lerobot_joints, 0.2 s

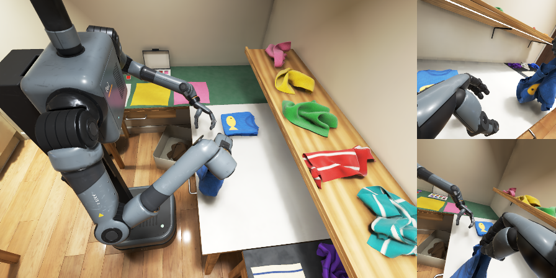R joints 3 28 -6 128 72 -82 -18, 448 -109 1086, -14 37 -92, 53 81 25, 0, tips 14 39 124, 24 51 125, 6 53 125, -13 48 121. L joints -9 47 -21 112 84 -36 9, 448 156 931, -15 -75 -64, -98 19 1, 59, tips 16 -9 123, 27 -85 124, 6 -85 125, -16 -85 121. Torso joints 814. Base. Camera 328 -573 1721, 13 63 -77, 99 -14 5
{"right_j1.pos": 3.0, "right_j2.pos": 28.2, "right_j3.pos": -6.0, "right_j4.pos": 127.6, "right_j5.pos": 72.3, "right_j6.pos": -82.1, "right_j7.pos": -17.6, "right_grip.pos": 0, "right_thumb_x.pos": 14.3, "right_thumb_y.pos": 39.2, "right_thumb_z.pos": 123.9, "right_index_x.pos": 23.8, "right_index_y.pos": 50.7, "right_index_z.pos": 125.0, "right_middle_x.pos": 5.6, "right_middle_y.pos": 53.2, "right_middle_z.pos": 125.2, "right_ring_x.pos": -12.6, "right_ring_y.pos": 47.8, "right_ring_z.pos": 120.9, "left_j1.pos": -9.1, "left_j2.pos": 47.0, "left_j3.pos": -20.9, "left_j4.pos": 111.7, "left_j5.pos": 83.6, "left_j6.pos": -36.2, "left_j7.pos": 8.9, "left_grip.pos": 62, "left_thumb_x.pos": 16.5, "left_thumb_y.pos": -9.0, "left_thumb_z.pos": 123.4, "left_index_x.pos": 27.0, "left_index_y.pos": -84.6, "left_index_z.pos": 124.5, "left_middle_x.pos": 5.6, "left_middle_y.pos": -85.0, "left_middle_z.pos": 124.6, "left_ring_x.pos": -16.0, "left_ring_y.pos": -85.2, "left_ring_z.pos": 120.6, "t1.pos": 814.4, "forward.pos": 0.0, "left.pos": 0.0, "turn_left.pos": 0.0}

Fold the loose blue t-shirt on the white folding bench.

{"right_j1.pos": 4.8, "right_j2.pos": 27.0, "right_j3.pos": -1.6, "right_j4.pos": 129.9, "right_j5.pos": 75.7, "right_j6.pos": -83.6, "right_j7.pos": -9.9, "right_grip.pos": 0, "right_thumb_x.pos": 23.2, "right_thumb_y.pos": 78.9, "right_thumb_z.pos": 102.6, "right_index_x.pos": 21.9, "right_index_y.pos": 27.3, "right_index_z.pos": 113.4, "right_middle_x.pos": 5.6, "right_middle_y.pos": 40.0, "right_middle_z.pos": 118.1, "right_ring_x.pos": -12.2, "right_ring_y.pos": 47.7, "right_ring_z.pos": 120.9, "left_j1.pos": -9.1, "left_j2.pos": 47.0, "left_j3.pos": -20.9, "left_j4.pos": 111.7, "left_j5.pos": 83.6, "left_j6.pos": -36.2, "left_j7.pos": 9.0, "left_grip.pos": 62, "left_thumb_x.pos": 16.5, "left_thumb_y.pos": -8.8, "left_thumb_z.pos": 123.3, "left_index_x.pos": 26.7, "left_index_y.pos": -84.8, "left_index_z.pos": 124.4, "left_middle_x.pos": 5.6, "left_middle_y.pos": -85.2, "left_middle_z.pos": 124.7, "left_ring_x.pos": -15.8, "left_ring_y.pos": -85.5, "left_ring_z.pos": 120.6, "t1.pos": 814.3, "forward.pos": 0.1, "left.pos": 0.0, "turn_left.pos": 0.0}
